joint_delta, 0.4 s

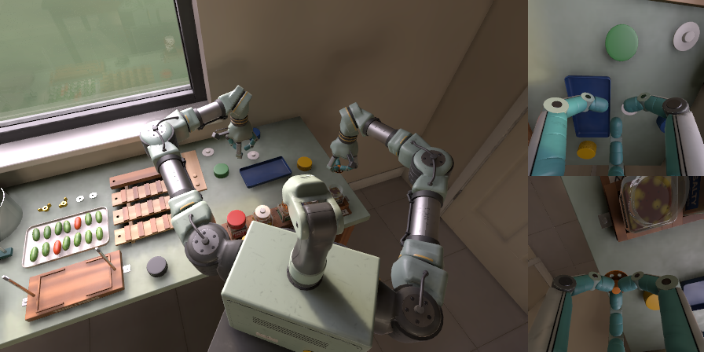R joints 100 8 -103 67 -108 101 121, 582 -22 82, 0 0 -100, 10 99 0, 7, tips 0 -11 132, 10 6 132, -10 6 132. L joints 100 52 -96 90 -122 112 76, 533 344 97, 2 2 -100, 28 96 2, 25, tips 0 20 133, 18 -10 133, -17 -10 132. Torso joints 260. Base. Camera -227 4 929, 62 20 -76, 32 -95 1

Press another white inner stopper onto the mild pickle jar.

R503500501499500503508493t500505497i492495495m508495494 L473547495329488462463499t500500499i500500500m500500500 B500500500
